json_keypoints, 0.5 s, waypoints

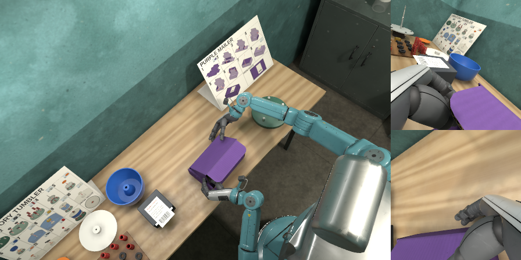R 633 -83 893, -29 94 -21, 60 1 -80, 96, tips 15 -10 124, 21 102 126, 4 103 126. L 529 105 914, 87 -27 -42, -30 -95 0, 0, tips 16 -39 125, 21 -54 126, 4 -53 125. Base. Camera 240 305 2067, 38 -27 -89, -74 -66 -11
{"right": {"points": [667.4, -194.8, 917.9, 598.3, -82.9, 939.5, 667.7, -82.2, 846.6], "thumb": [14.9, -9.9, 123.6], "index": [21.2, 101.6, 125.6], "middle": [4.2, 103.4, 125.5]}, "left": {"points": [425.2, 137.7, 964.0, 526.2, 95.2, 913.9, 532.3, 114.3, 914.0], "thumb": [15.5, -38.8, 124.9], "index": [21.5, -54.2, 126.0], "middle": [4.4, -53.1, 124.6]}, "base": [0.0, 0.0, 0.000]}

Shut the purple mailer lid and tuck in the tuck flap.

{"right": {"points": [658.8, -180.3, 915.1, 592.4, -68.1, 933.4, 657.5, -67.8, 846.8], "thumb": [15.1, -2.5, 126.0], "index": [21.2, 100.2, 126.6], "middle": [4.2, 101.4, 125.5]}, "left": {"points": [425.8, 137.6, 962.7, 526.7, 95.0, 912.8, 532.8, 114.1, 912.7], "thumb": [14.8, -44.7, 123.1], "index": [21.0, -50.0, 124.6], "middle": [4.5, -51.7, 123.7]}, "base": [0.2, 0.0, 0.000]}
